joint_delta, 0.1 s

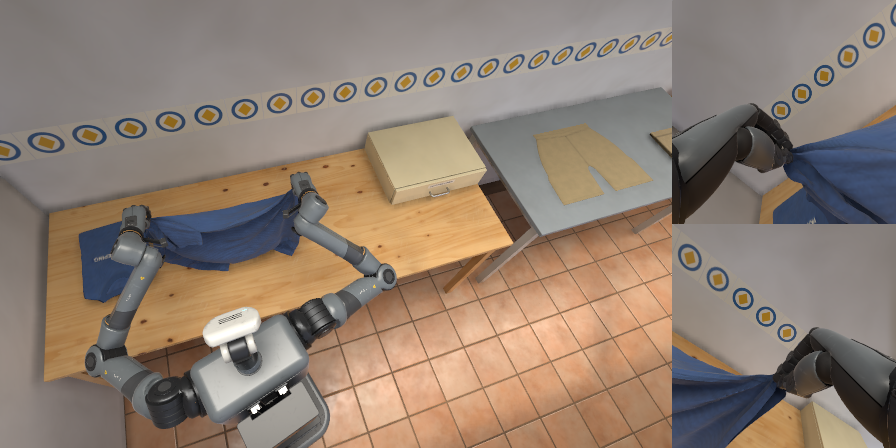R joints -2 70 27 136 45 -81 47, 511 -409 1260, 40 -11 -91, 87 -26 42, 0, tips 14 43 123, 23 45 123, 6 53 124, -13 47 121. L joints 53 39 -27 114 32 -80 40, 649 79 1260, 41 -12 -90, -87 26 -43, 0, tips 17 -43 124, 24 -58 123, 6 -52 126, -13 -49 120. Torso joints 716. Base. Camera -167 -30 2379, 37 -33 -87, -55 -83 8

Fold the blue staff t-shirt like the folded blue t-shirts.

R498497499502497500500500t508534481i498482491m500490496r500500500 L497500500502498501500500t505465480i498517493m500515492r500500501 T526 B500500500
